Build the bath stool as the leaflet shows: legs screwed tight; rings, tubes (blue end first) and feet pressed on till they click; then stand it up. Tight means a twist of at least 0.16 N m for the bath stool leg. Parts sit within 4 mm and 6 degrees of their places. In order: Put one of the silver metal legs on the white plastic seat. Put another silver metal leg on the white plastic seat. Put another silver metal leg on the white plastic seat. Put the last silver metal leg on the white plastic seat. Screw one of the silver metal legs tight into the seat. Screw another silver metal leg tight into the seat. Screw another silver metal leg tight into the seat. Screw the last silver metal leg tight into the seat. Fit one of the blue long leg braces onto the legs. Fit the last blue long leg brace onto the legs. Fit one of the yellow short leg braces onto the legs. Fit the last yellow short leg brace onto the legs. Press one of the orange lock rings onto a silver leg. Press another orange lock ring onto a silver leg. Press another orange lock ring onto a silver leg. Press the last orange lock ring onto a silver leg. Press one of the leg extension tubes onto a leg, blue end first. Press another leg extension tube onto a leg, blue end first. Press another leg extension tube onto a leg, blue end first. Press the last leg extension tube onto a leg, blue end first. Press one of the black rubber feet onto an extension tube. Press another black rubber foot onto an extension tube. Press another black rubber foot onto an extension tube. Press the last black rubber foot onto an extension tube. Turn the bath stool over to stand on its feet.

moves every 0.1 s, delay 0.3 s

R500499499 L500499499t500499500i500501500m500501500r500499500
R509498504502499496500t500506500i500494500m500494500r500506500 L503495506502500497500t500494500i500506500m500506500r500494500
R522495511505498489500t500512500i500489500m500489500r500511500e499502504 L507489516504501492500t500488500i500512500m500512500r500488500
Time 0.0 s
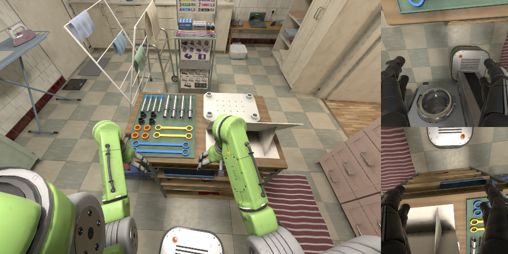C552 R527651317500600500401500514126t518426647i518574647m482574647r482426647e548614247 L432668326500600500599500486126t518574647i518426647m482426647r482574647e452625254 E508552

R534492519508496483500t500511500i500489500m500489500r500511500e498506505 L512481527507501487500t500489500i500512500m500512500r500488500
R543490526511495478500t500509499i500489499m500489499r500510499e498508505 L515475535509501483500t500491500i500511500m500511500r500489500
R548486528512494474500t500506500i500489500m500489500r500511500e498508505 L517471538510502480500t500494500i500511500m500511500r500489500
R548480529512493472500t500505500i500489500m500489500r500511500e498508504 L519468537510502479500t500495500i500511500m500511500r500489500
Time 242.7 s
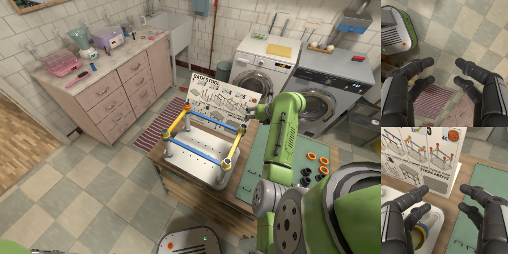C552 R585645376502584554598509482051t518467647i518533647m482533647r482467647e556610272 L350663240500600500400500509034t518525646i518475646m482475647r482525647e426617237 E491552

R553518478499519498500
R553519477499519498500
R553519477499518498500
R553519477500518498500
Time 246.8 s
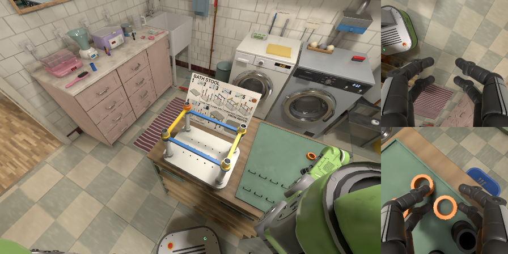C552 R680695333555582516528500404043t518471647i518530647m482530647r482470647e586620280 L350663240500600500400500509034t518525646i518475646m482475647r482525647e425617237 E491552

Rt501500500i500501500m500499500r500501500
R500500500t500496501i500506502r500499501
hold
hold
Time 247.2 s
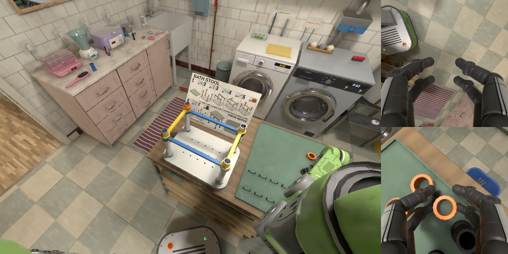C552 R680695333555582516528500404020t518481645i518517644m482526646r482474646e585620280 L350663240500600500400500509034t518525646i518475646m482475647r482525647e425617237 E491552

Rt500499500
R500498499
R500485499
R500470500
R495463502501498502500
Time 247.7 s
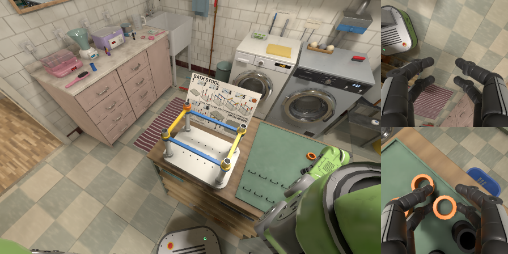C552 R680695333555582516528501404036t518474646i518526647m482527646r482473647e586620280 L350663240500600500400500509034t518525646i518475646m482475647r482525647e426617237 E491552

R488465503501495504500m500499500
R481467506501492506500m500498500r500502499
R473469509501490508500
R464469513502487509500
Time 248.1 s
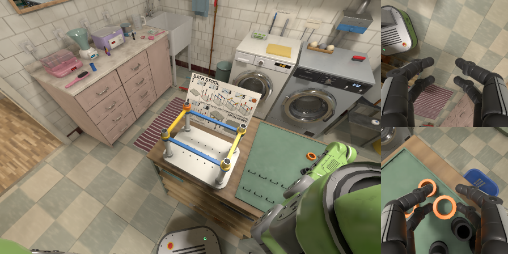C552 R678685334554582517529501404037t519474646i518526647m482527647r482472647e583618279 L350663240500600500400500509034t518525646i518475646m482475647r482525647e425617237 E490552

R456469516502485509500m500498500
R451470517502483509500
R449472517502481509500r500502500
R449473517503480508500
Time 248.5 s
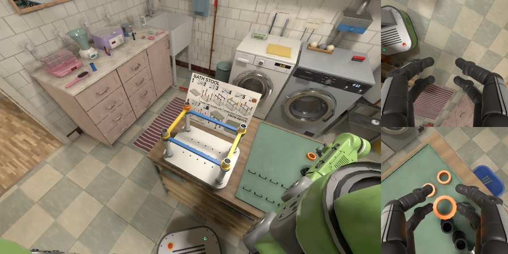C552 R667672338543587526542507410037t519474646i518526647m482527647r482473646e578614276 L350663240500600500400500509034t518525646i518475646m482475647r482525647e425617237 E491552

R450473517503480508500e489499497 Le500499500
R449474517502478507500
R449475516502477505500
R449473516503476504500m500497499
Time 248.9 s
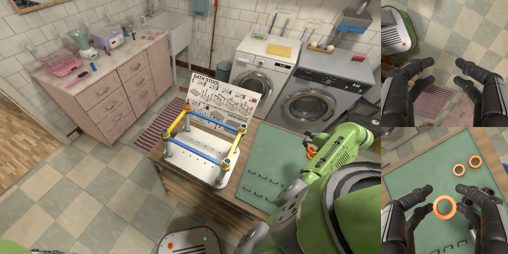C552 R645660346524589538563515424037t519473646i518526647m482527647r482473647e571610273 L350663240500600500400500509034t518525646i518475646m482475647r482525647e426617237 E491552

R448474515503475504500
R448474515503474503500
R448474514504474501500
R450474513504473500500r500503499
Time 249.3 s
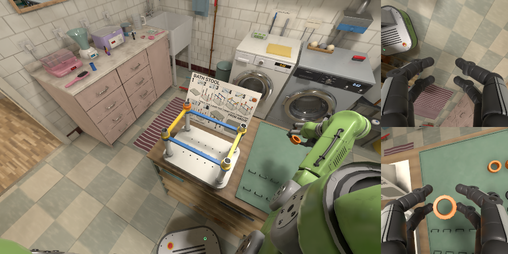C552 R622648354505589546583522449037t519473646i518526647m482527647r482473647e566608271 L350663240500600500400500509034t518525646i518475646m482475647r482525647e426616237 E491552

R452476512504474499500
R459479510504477499500
R465483507504480499500
R465483507505479498500
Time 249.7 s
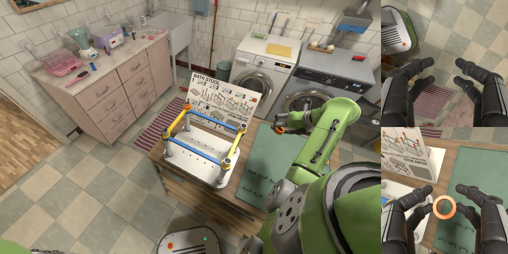C552 R596635361484586548597523490037t519473646i518526647m482527647r482473647e562606273 L350663240500600500400500509034t518525646i518475646m482475647r482525647e426616237 E491552

R460483506506476496500r500503500
R456484503507472494500
R456487500508471493500
R464496497508474493500
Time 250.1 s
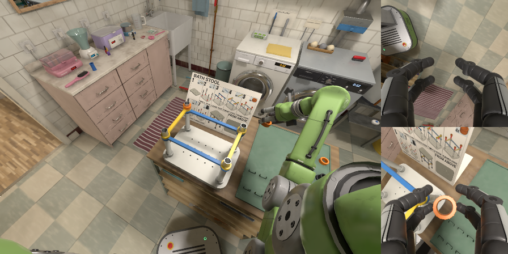C552 R582628364474584547596520518037t519473646i518526647m482527647r482473646e561606274 L350663240500600500400500509034t518525646i518475646m482475647r482525647e426616237 E491552

R474506495507480495500
R486515496504488497500
R495520497502495499500r500503499
R500514499
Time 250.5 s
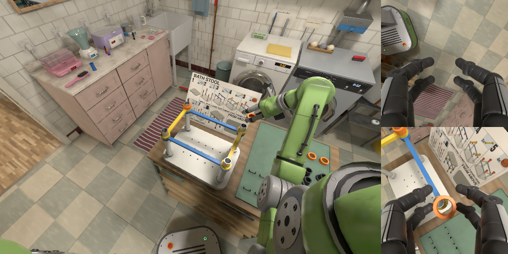C552 R564624365465582544582505556037t519473646i518526647m482527647r482473647e557607275 L350663240500600500400500509034t518525646i518475646m482475647r482525647e426616237 E491552

R501505499
hold
hold
hold
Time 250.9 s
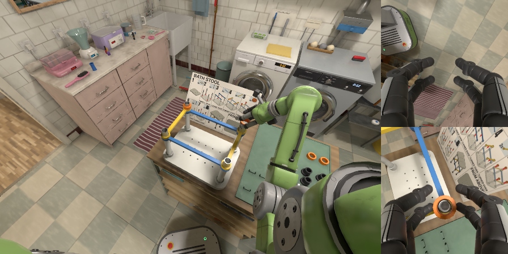C552 R559630364462582544576500565037t519473646i518526647m482527647r482473647e555612272 L350663240500600500400500509034t518525646i518475646m482475647r482525647e426616237 E491552

hold
Rm500497499
hold
Rr500503499
R501499498
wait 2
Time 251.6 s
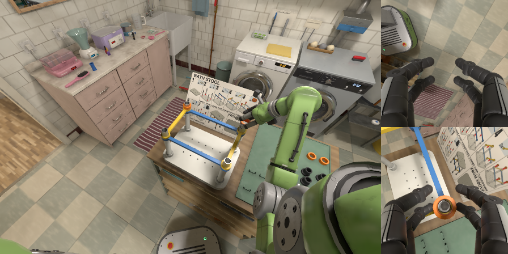C552 R559630364462582544576500565037t519473646i518526647m482527646r482473646e556611272 L350663240500600500400500509034t518525646i518475646m482475647r482525647e426616237 E491552

hold
R500503500
R500505500501499501500
R500505499r500503500e501509500 Le500499500
R501503499e501509501 Le500498500
R501504499
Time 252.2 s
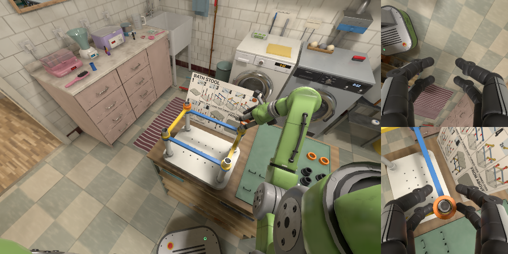C552 R559631364462581544575500566037t519473646i518526647m482527646r482473646e556612272 L350663240500600500400500509034t518525646i518475646m482475647r482525647e426616237 E491552

R501505499
R500506498m500497500
R500505498
hold
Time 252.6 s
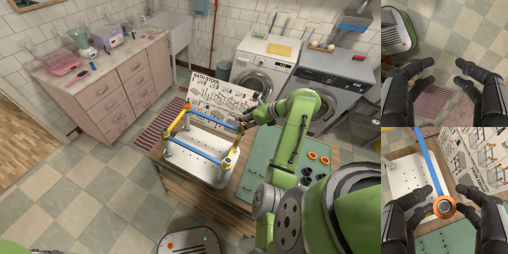C552 R559632364461581544575500566037t519473646i518526647m482527646r482473647e556614272 L350662240500600500400500509034t518525646i518475646m482475647r482525647e426614237 E491552

Rr500504499
hold
Rm500496499
R501500499
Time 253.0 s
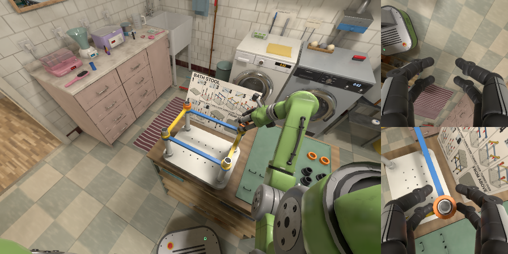C552 R559634364461581544575500566037t519473646i518526647m482527647r482473647e555615272 L350662240500600500400500509034t518525646i518475646m482475647r482525647e426614237 E491552

R501505499
R501509499
R501512499
R500511499t500497500i500503499m500499499r500501499
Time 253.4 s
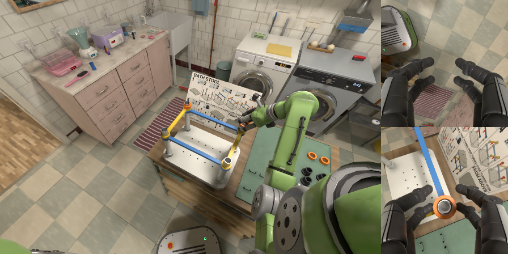C552 R559635364461581544575500566037t519473646i518526647m482527647r482473647e555615272 L350662240500600500400500509034t518525646i518475646m482475647r482525647e426614237 E491552

R500506499t500495500i500505499m500502499r500498499
Rm500503499r500497499
R501500499i500503500m500503500r500497500
R501498499m500503500r500497500
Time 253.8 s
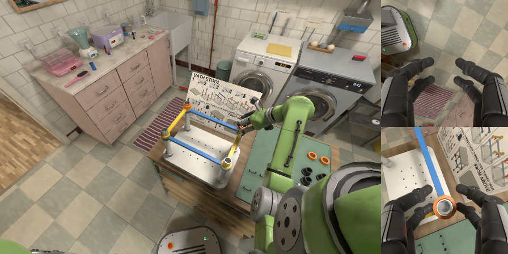C552 R559639364461581544575500566041t519471646i518528646m482528646r482473646e555617271 L350662240500600500400500509034t518525646i518475646m482475647r482525647e426614237 E491552

R501492499m500502501r500498501
R501487499
R501490499
hold
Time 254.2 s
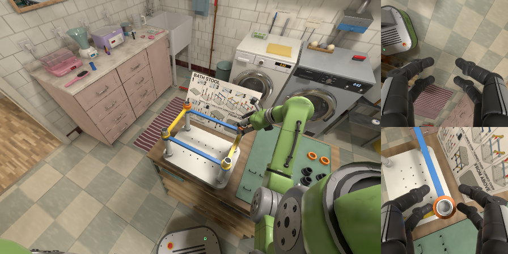C552 R559638364461581544575500566047t519469646i518531646m482531646r482469646e555616271 L350662240500600500400500509034t518525646i518475646m482475647r482525647e426614237 E491552

hold
Rt500502500i500498500m500497500r500503500
Rt500508500i500492500m500491500r500509500
Rt500512500i500489500m500488500r500512500
Rt500511500i500489500m500489500r500511500
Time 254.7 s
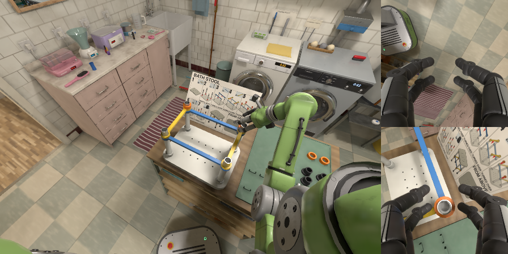C552 R559635364461581544575500566046t519469646i518531646m482531647r482469647e555615272 L350662240500600500400500509034t518525646i518475646m482475647r482525647e426614237 E491552

Rt500507498i500489497m500488496r500512496
Rt500517493i500474489m500473488r500527488
Rt500524488i500466482m500462479r500539479
Rt500518491i500475487m500464481r500536481
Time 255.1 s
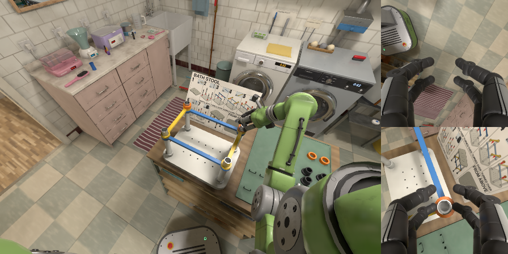C552 R559635364461581544575500566024t519480646i518521646m482521647r482479647e555615272 L350662240500600500400500509034t518525646i518475646m482475647r482525647e426614237 E491552

R501500499t500506497i500491496m500469485r500531485
R501505499t500489505i500516508m500497500r500504500
R501510499t500489505i500516508m500496500
R501516499m500495500r500505500
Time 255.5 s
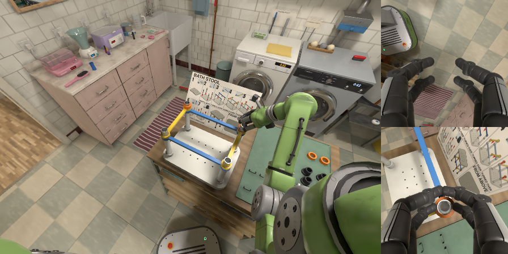C552 R559636364461581544575500566000t519492641i518503639m482521647r482479647e555615271 L350662240500600500400500509034t518525646i518475646m482475647r482525647e426614237 E491552

R501520499r500506500
R501520500m500494500r500507500
Rm500493499
Rm500491499r500507500
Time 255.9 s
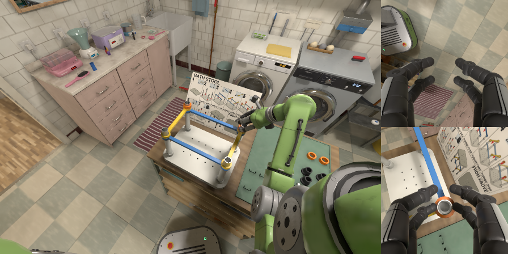C552 R560636365461580545575499566019t519482646i518517646m482521647r482479647e556616272 L351662241500600500400500509034t518525646i518475646m482475647r482525647e426615238 E491552

Rt500501500i500499500r500508499
Rm500490499
R501517500t500495500i500506500m500496499r500502500
R501511500m500497499r500501500
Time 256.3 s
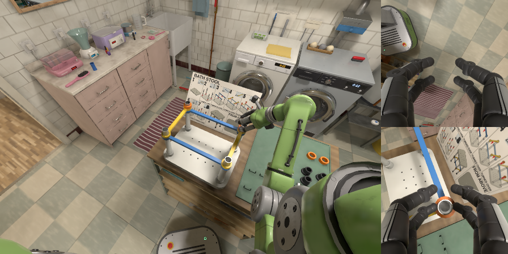C552 R560636365462580546575499566021t519481646i518518647m482522647r482479647e556616273 L351662241500600500400500509034t518525646i518475646m482475647r482525647e427615238 E491552

R501506501
R502501501r500499500
R501498500m500498500
R501497499m500499500
R501490499m500501500r500500499
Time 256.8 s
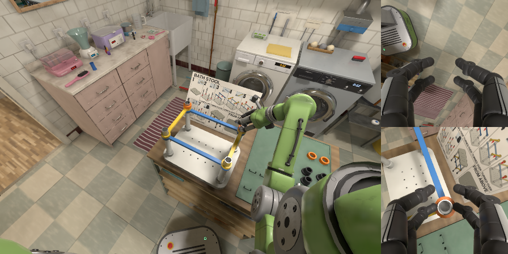C552 R560636364462581544575500566030t519477646i518523647m482522646r482479646e556616272 L351662241500600500400500509034t518525646i518475646m482475647r482525647e426614237 E491552

R502477499500502500500m500503500
R509473502498507501500t500495500i500504500m500508500r500495500
R522481507495516503500t500490500i500509499m500512500r500489500
R536495510493525503500i500509500
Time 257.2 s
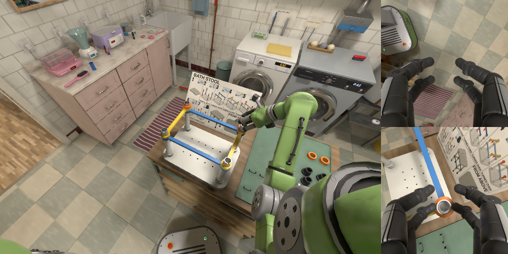C552 R559634364461581544575501566032t519476646i518524647m482520646r482478647e555614272 L350662240500600500400500509034t518525646i518475646m482475647r482525647e426614237 E491552

R547507509492530503500r500493500
R552515504492532503500m500503500
R551519500493530502500
R545520497494527501500
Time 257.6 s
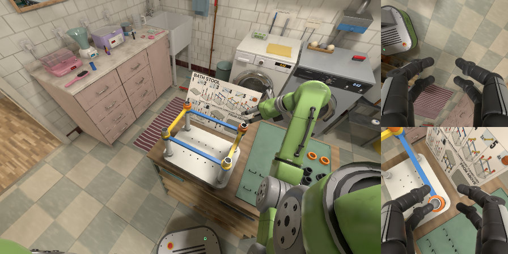C552 R569627367469583546588507547046t519468646i518531646m482530646r482470646e558609276 L351662240500600500400500509034t518525646i518475646m482475647r482525647e426614237 E491552

R537517495496522500500
R534517495497519499500
R538519495497521499500
R544523493497524498500
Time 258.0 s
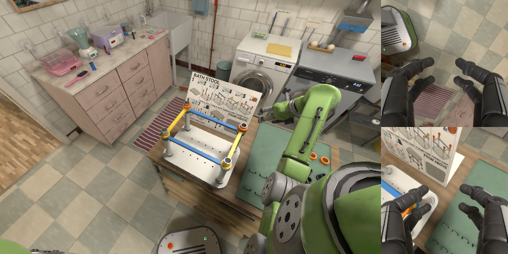C552 R590634368485587546599515504051t519467646i518533647m482533646r482467646e562608278 L350662240500600500400500509034t518525646i518475646m482475647r482525647e426614237 E491552

R549526492497526497500
R552528491498527497500
R552527491499527496500
R552526490499526495500
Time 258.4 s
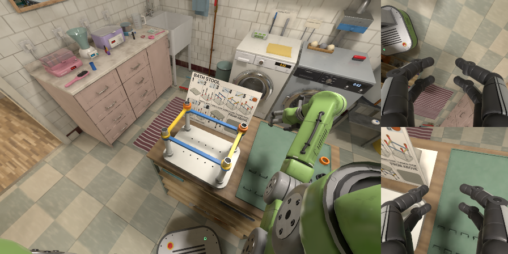C552 R607643366500590544595514472051t519467646i518533647m482533646r482467646e565610278 L350662240500600500400500509034t518525646i518475646m482475647r482525647e426614237 E491552

R551527490499525494500
R551527490500524493500
R552526490501523492500
R549525490501521492500
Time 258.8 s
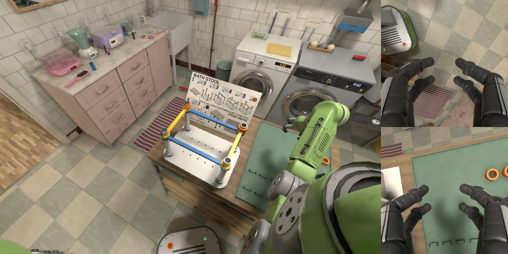C552 R630655362520591537577509437051t519467646i518533647m482533646r482467646e570613281 L350662240500600500400500509034t518525646i518475646m482475647r482525647e426614237 E491552

R542521491501517493500
R536518492501514493500
R533517492501513493500
R530516493501511493500
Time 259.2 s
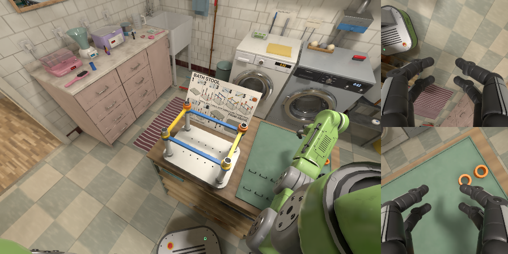C552 R655667358540588526549503413051t519467646i518533647m482533646r482467646e578615286 L350662240500600500400500509034t518525646i518475646m482475647r482525647e426614237 E491552

R527513494501509494500
R520509495501507496500
R509504497
hold
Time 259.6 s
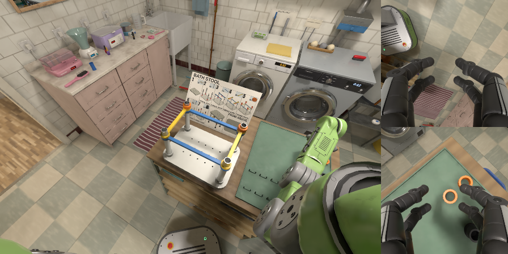C552 R668674355551584519534500406051t519467646i518533647m482533646r482467646e582616288 L350662240500600500400500509034t518525646i518475646m482475647r482525647e425614237 E491552

R499499499501500499500
R499499499
hold
R500505499
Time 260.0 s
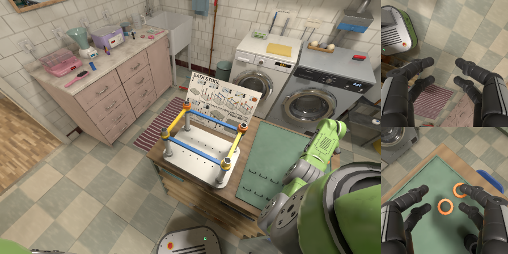C552 R673676354554582516528500404051t519467646i518533647m482533646r482467646e585615290 L350662240500600500400500509034t518525646i518475646m482475647r482525647e425614237 E491552

R500518499
R499527499499500499500
R499528499
R499526499
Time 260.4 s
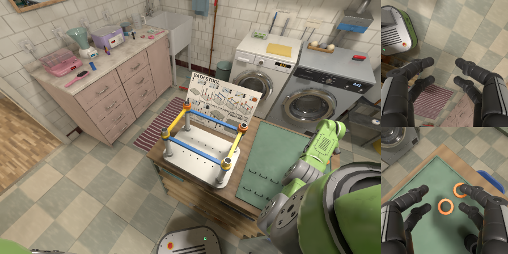C552 R673677354555582517528501404051t519467646i518533647m482533646r482467646e585616290 L350662240500600500400500509034t518525646i518475646m482475647r482525647e426614237 E491552

R499523499
R499517499
R499508499
hold
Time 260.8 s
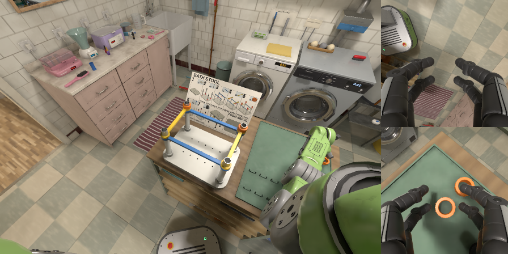C552 R673689354555582516528499404051t519467646i518533647m482533646r482467646e586618291 L350662240500600500400500509034t518525646i518475646m482475647r482525647e425614237 E491552

hold
Rt500505500i500495500m500495500r500504501
hold
Ri500495500
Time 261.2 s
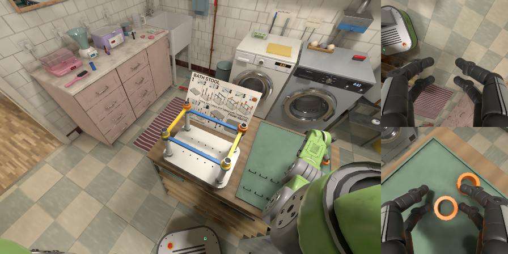C552 R673694354556582516528500404051t519467646i518533647m482533646r482467646e586619292 L350662240500600500400500509034t518525646i518475646m482475647r482525647e426614237 E491552

Rt500501500i500499500m500499500r500502500
Rt500506499i500491498m500492498r500510498
Rt500513497i500481495m500482495r500520495
Rt500519494i500472490m500473491r500529490
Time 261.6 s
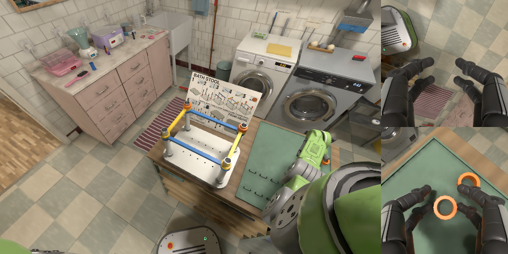C552 R673694354556582516528500404042t519471646i518529647m482529646r482469647e587619292 L350662240500600500400500509034t518525646i518475646m482475647r482525647e426614237 E491552

Rt500497501i500505501m500501501r500500501
Ri500514504m500503501r500500501
Rm500503501
Rm500501501
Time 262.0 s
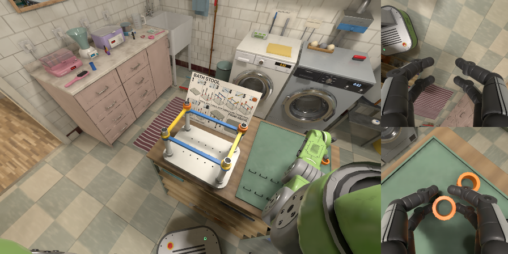C552 R673694354555582516528500404007t519486643i518509641m482524645r482473646e586619292 L350662240500600500400500509034t518525646i518475646m482475647r482525647e426614237 E491552

hold
hold
R499484499m500499500
R497467500500499501500
R492459503500496502500
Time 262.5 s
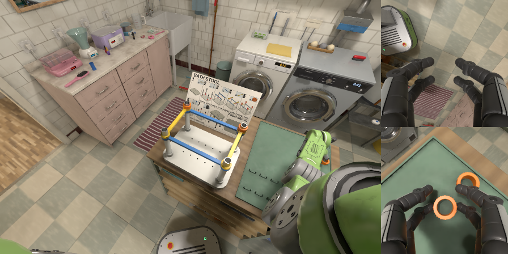C552 R673694354555582516528500404036t519474646i518526646m482528647r482473647e587619292 L350662240500600500400500509034t518525646i518475646m482475647r482525647e426614237 E491552

R485461504500493504500
R477463506499490505500m500498499
R470465509499488506500
R461467512498485507500
